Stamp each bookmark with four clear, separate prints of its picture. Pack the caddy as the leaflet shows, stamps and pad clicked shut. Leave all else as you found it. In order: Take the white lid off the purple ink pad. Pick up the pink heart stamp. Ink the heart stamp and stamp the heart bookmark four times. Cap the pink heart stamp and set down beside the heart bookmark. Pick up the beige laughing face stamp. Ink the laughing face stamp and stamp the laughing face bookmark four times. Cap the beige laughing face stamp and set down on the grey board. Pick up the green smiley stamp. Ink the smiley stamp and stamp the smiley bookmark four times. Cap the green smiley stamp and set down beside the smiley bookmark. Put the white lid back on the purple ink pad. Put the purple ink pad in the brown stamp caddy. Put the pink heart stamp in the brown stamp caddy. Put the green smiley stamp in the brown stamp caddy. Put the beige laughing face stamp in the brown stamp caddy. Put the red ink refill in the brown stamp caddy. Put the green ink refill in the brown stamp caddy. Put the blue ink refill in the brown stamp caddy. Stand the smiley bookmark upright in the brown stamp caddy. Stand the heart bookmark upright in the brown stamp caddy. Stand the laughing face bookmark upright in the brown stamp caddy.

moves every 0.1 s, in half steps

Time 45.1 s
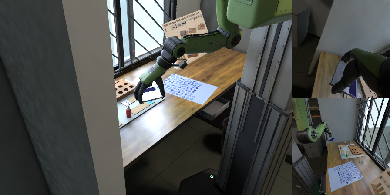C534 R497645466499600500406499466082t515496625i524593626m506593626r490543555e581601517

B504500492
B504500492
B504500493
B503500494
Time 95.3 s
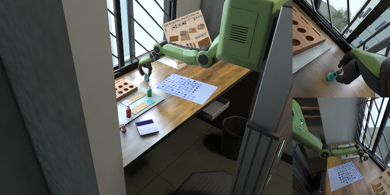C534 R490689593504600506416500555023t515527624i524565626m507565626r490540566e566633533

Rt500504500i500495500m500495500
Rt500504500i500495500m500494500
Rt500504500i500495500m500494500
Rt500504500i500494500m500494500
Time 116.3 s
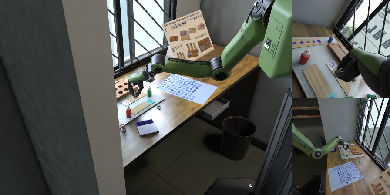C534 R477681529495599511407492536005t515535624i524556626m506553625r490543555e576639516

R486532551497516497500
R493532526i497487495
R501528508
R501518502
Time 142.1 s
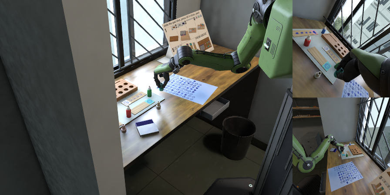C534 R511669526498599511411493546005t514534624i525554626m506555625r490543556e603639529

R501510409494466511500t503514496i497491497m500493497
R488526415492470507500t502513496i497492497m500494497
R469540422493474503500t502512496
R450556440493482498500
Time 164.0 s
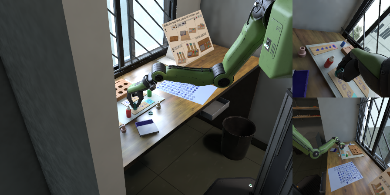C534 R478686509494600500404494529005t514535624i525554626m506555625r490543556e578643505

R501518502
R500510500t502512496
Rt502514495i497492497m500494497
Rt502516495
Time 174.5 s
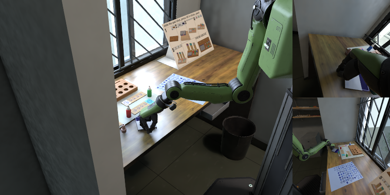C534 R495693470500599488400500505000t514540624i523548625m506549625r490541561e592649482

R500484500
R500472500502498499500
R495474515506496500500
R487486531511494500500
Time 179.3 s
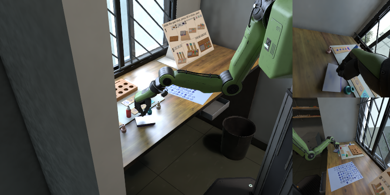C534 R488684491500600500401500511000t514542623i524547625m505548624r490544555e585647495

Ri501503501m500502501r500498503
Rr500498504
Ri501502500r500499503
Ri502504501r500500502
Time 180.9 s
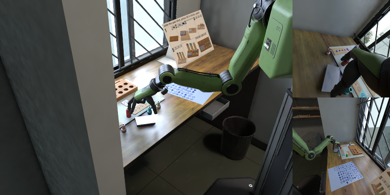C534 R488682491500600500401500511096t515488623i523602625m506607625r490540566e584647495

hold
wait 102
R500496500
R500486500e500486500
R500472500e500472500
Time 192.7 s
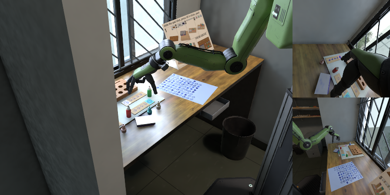C534 R488653491500600500401500511096t515488623i524604625m507607625r490540566e584619495

R500456500e500456500
R500456500e500456500
R500458500e502456499
R500464500e502456499
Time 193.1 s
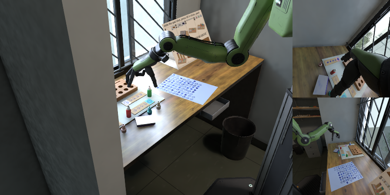C534 R488645491500600500401500511096t515488623i524604625m507607625r490540566e584610495

R500474500e504464499
hold
hold
hold
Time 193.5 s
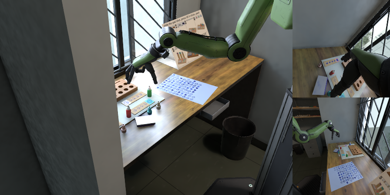C534 R488641491500600500401500511096t515488623i524604625m507607625r490540566e584605495

hold
hold
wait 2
R520506512497510497500t500511502i500493501m500493500
R539514523493520494500i500489501m500488500
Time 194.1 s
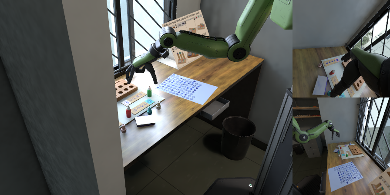C534 R489641492501600499401501513096t515490623i524602626m507605625r490540566e585606496

R559524535490528491500t500509501m500488500
R567526540490534491500t500504500m500495500
R573528542489536489500m500498500
R573528542491536488500t500503501i500501500m500498500r500500499
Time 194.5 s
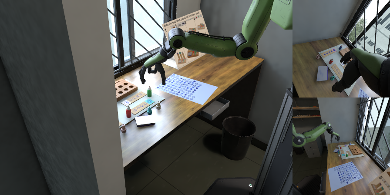C534 R503647499506599491407509535079t515500624i524593626m507594625r490540566e595607502

R571530543493536488500t500501500m500499500r500501500
R571530543494538490500
R573528542494538490500
R573528542496538489500t500499500
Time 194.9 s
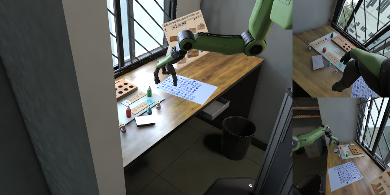C534 R517653507510598484420518557078t515501624i524594626m507593625r490541566e606606510

R573528542498536490500i500499499r500499500
R572528540498538490500
R572528540498538490500
R570528541500538489500
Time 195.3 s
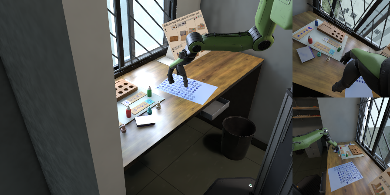C534 R532658515512597479440524576078t515500625i524593625m507593625r490540566e616603516

R570528541501538491500
R569526539503538490500
R571526538503538492500
R569526539503538492500
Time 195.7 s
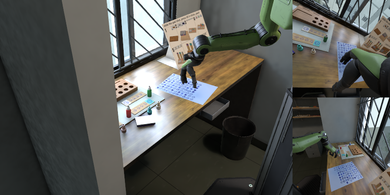C534 R547664523512597477464526590078t515500625i524593625m507593625r490540566e624600521

R569526537506538493500
R566526536506538493500
R566526536508538493500
R566524536509538494500
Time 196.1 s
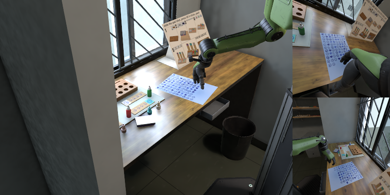C534 R561670531510597478491523597078t515500625i524593625m507593625r490540566e630597525

R566524536509538496500
R565524534509538496500
R565524532511536496500
R563522533511536496500
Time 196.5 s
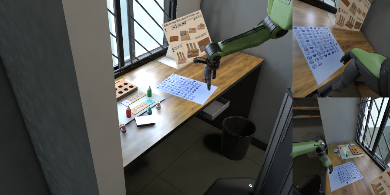C534 R574675538507598482518517597078t515500625i524593625m507593625r490540566e635594527

R565522532514536497500
R562522531514538499500
R562524531514536499500
R559524530514536499500
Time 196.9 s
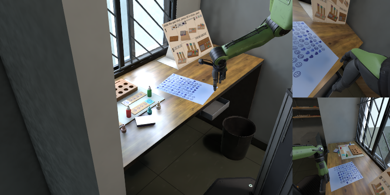C534 R585679544505599489540508591078t515500625i524593625m507593625r490540566e638592527

R553520526514532499500
R543514522513526499500
R527508513506514500500
hold
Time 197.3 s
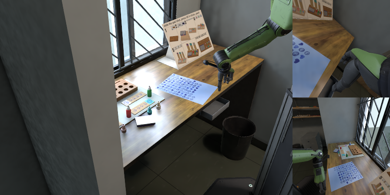C534 R596683550503600497558500581078t515500625i524593625m507593625r490540566e639592527

R503500501
R500500500500500500500
hold
B501500505
B504500515
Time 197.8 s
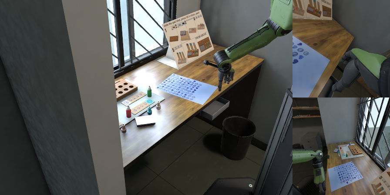C534 R596683550503600497558500581078t515500625i524593625m507593625r490540566e639592527

B507500528
R496498500 B510500542
B512501554
B515501564
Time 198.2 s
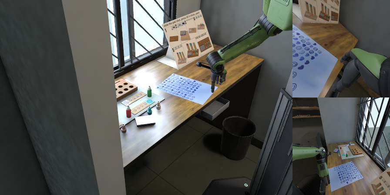C534 R585683547503600498552500585078t515500625i524593625m507593625r490540566e627592528

B517501572
R499500498 B519502580
B520502587
B521502591
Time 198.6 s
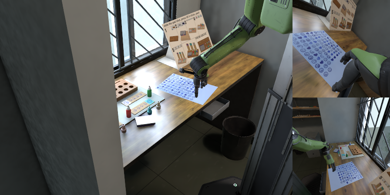C534 R556683535504600498533500595078t515500625i524593625m507593625r490540566e604592525

B522502593
B522502594
B522503593
B521503589
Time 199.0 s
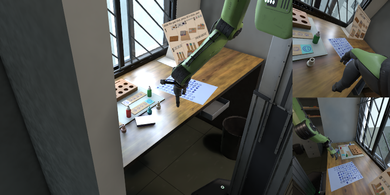C534 R529683514504600499509500600078t515500625i524593625m507593625r490540566e577592517

B520502583
B518502575
B517502568
B515502559
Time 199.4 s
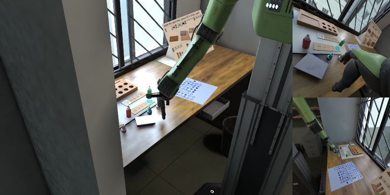C534 R509683491504600500488500599078t515500625i524593625m507593625r490540566e556592504

B512502547
R501500502 B509501535
B506501523
B503501511
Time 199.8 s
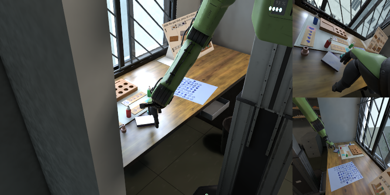C534 R501683478504600501477500597078t515500625i524593625m507593625r490540566e546592496

R501500504
hold
hold
hold
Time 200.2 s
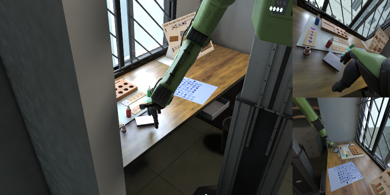C534 R501683478504600501477500597078t515500625i524593625m507593625r490540566e546592495

hold
B500500500
hold
hold
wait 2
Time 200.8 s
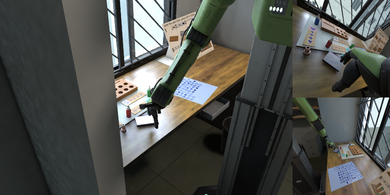C534 R501683478504600501477500597078t515500625i524593625m507593625r490540566e546592495

R489504515498502505500
R477506533498502512500
R467510547498502516500
R464510551496502517500
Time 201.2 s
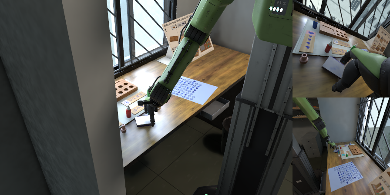C534 R495685485496600499478500598078t515500625i524593625m507593625r490540566e544590498

R469508542497504514500
R478504530497502510500
R489502515
R496500506501500502500
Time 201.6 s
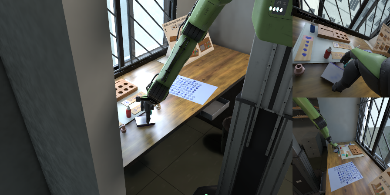C534 R491686490490600498479500598078t515500625i524593625m507593625r490540566e542587500

R498498501
hold
hold
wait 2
R500516500500500496500
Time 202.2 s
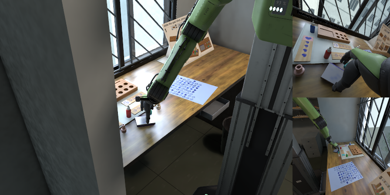C534 R491686490490600498479500598078t515500625i524593625m507593625r490540566e542587500

R499532498502500493500
R499538498501500491500
R499532498502500493500
R500518500
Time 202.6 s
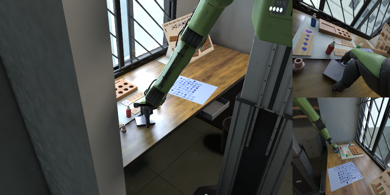C534 R491693490496600499479500598078t515500625i524593625m507593625r490540566e541592494

hold
hold
Rt500503500i500494501m500496500
Rt500504500m500495500
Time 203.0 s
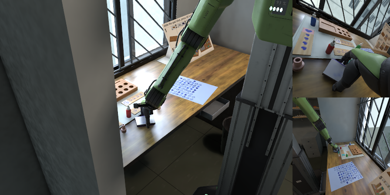C534 R491693490496600499479500598074t515502625i524590626m507591625r490540566e541592494

Rt500504500i500495500m500495500
Rt500504500i500497500m500495500
Rt500504500i500497500m500495500
Rt500504500i500496500m500495500
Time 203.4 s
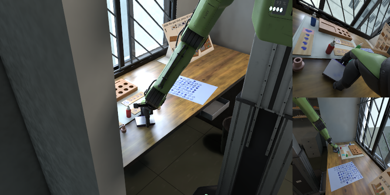C534 R491693490496600499479500598064t515506625i523585626m507585625r490540566e541592494

Rt500504500i500496500m500495500
Rt500499500i500496500m500499500
Rt500503500i500499500m500499500r500500499
Rt500509500i500499500m500497499r500500498
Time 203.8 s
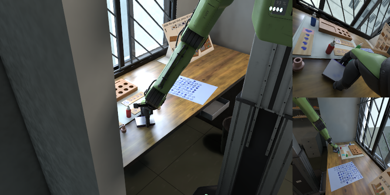C534 R491693490496600499479500598062t515506625i524583626m507583626r490540566e541592494

Rt500513500i500497500m500495499r500500497
Rr500500497
Rt501511499i500494499m500493499r500500497
Rt501511499r500500497
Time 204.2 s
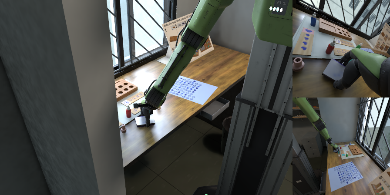C534 R491693490496600499479500598060t515508625i524583625m507583625r490540562e541592494

Rr500500497
Ri499495500r500500497
Rr500501497
hold
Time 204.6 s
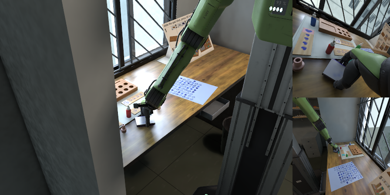C534 R491693490496600499479500598060t515508624i524583625m507583625r490540558e541592494

hold
R499482496500492500500r500501499
R499464492500486500500
R498460484500486500500
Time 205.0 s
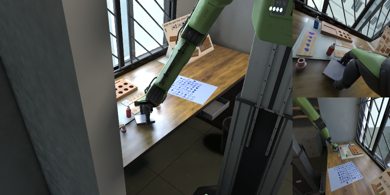C534 R491689489496600499473500596060t515508624i523583625m507583625r490542557e541590497

R495466472r500501499
R491462450
R486454432500498500500
R485454431
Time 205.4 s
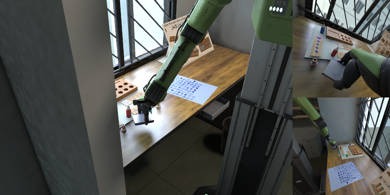C534 R489680478496600499471500596060t515508624i523583625m507583625r490543556e541589498

R489460440500500500500
R494476464500502500500
hold
hold
hold
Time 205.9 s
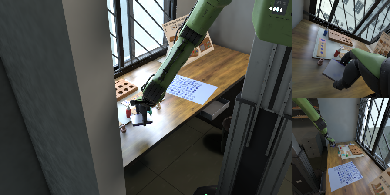C534 R488676472496600499472500596060t515508624i523583625m507583625r490543556e539590495

B500500498
B501500492
B503500482
B505500471
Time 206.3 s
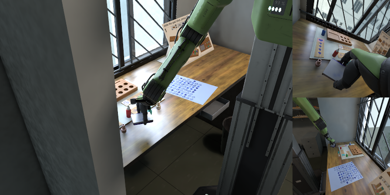C534 R489676475496600499475500597060t515508624i523583625m507583625r490543556e540590496

B506500461
B507500453
R503500501 B509500445
B510499437
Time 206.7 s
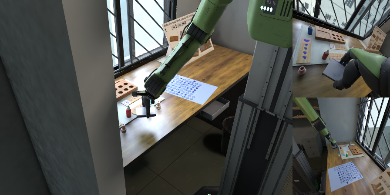C534 R494676488496600499488500599060t515508624i523583625m507583625r490543556e547590501

B511499430
B512499426
B513499422
R501498502 B513499417
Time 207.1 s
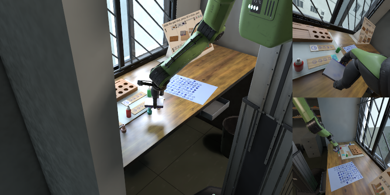C534 R505676506496600500510500599060t515508624i523583625m507583625r490543556e559590507

B513499415
B513499414
R500500500 B514499414
B514499415
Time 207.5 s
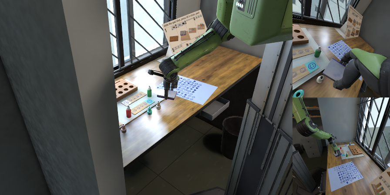C534 R519676521496600501531500595060t515508624i523583625m507583625r490543556e575590511

B513499418
B512499421
B512499425
B511499431
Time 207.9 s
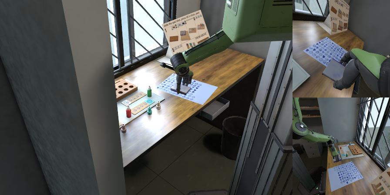C534 R538676533496600502552500586060t515508624i523583625m507583625r490543556e590590510

B510499438
B508499446
B507499455
R498498501 B506499464
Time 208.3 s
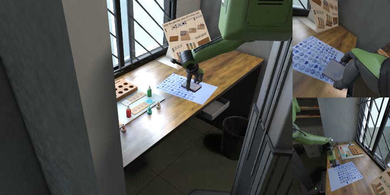C534 R553676539497600503566500575060t515508624i523583625m507583625r490543556e600590508

B505500473
B503500482
R497500499
hold
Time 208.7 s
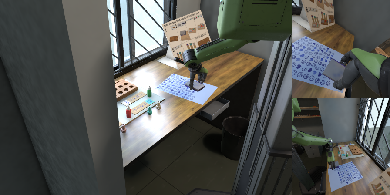C534 R557676540497600503569500572060t515508624i523583625m507583625r490543556e603590507

hold
hold
hold
hold
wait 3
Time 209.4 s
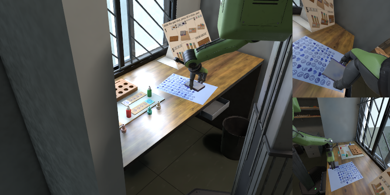C534 R557676540497600503569500572060t515508624i523583625m507583625r490543556e603590507

hold
R475492512498490501500
R449486524497480499500
R422478537497472499500
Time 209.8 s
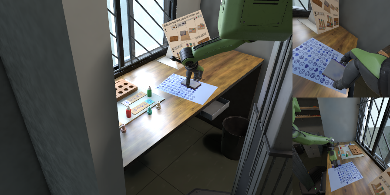C534 R552675543497600502564501577060t515508624i523583625m507583625r490543556e600591509

R411476542497468497500
R404472545497466497500
R403472543497466499500
R404472536498464501500
